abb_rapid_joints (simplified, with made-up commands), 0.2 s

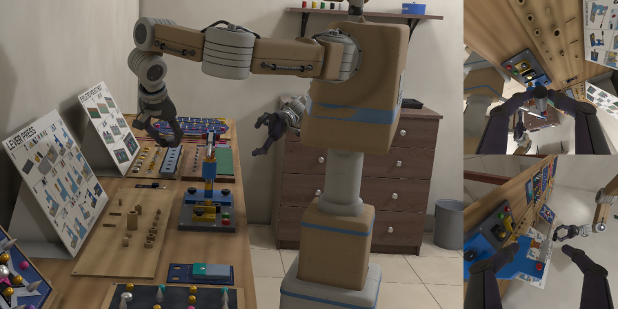R joints 38 48 -91 132 5 -13 30, 254 10 205, 26 94 -21, -10 24 97, 71, tips 0 -44 146, 0 44 147. L joints 96 64 -89 94 -73 29 -61, 400 313 240, 6 -56 -83, 99 -9 13, 17, tips 0 17 144, 0 -17 145. Torso joints 599. Base. Camera -182 1578 562, 30 -92 -24, -95 -32 5
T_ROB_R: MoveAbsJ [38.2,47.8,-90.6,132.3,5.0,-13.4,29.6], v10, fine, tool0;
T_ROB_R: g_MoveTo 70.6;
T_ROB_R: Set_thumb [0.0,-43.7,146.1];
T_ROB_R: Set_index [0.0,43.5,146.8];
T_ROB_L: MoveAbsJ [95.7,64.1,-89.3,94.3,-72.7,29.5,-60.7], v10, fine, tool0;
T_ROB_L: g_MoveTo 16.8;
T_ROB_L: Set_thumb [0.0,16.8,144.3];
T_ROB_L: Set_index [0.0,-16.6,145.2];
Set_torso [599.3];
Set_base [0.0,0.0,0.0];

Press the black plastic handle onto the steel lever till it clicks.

T_ROB_R: MoveAbsJ [38.1,47.8,-90.6,132.2,5.0,-13.3,29.5], v10, fine, tool0;
T_ROB_R: g_MoveTo 70.5;
T_ROB_R: Set_thumb [0.0,-43.9,146.1];
T_ROB_R: Set_index [0.0,43.2,146.8];
T_ROB_L: MoveAbsJ [100.5,64.9,-100.3,86.9,-76.3,43.0,-56.2], v300, fine, tool0;
T_ROB_L: g_MoveTo 2.1;
T_ROB_L: Set_thumb [0.0,-17.3,122.5];
T_ROB_L: Set_index [0.0,32.6,107.4];
